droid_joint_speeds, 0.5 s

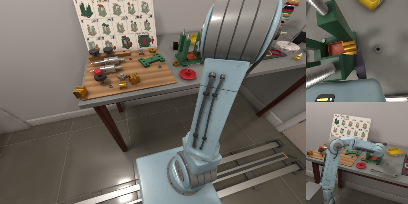R joints 0 15 -45 103 47 51 90, 544 -255 63, 71 -1 -70, -1 -100 0, 29. Torso joints 194. Base. Camera 14 166 376, 61 -16 -78, -25 -97 0

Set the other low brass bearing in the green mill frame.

[0.00, 0.00, 0.00, -0.01, -0.01, 0.01, 0.00, 0.39, 0.000, 0.000, 0.000, 0.000]
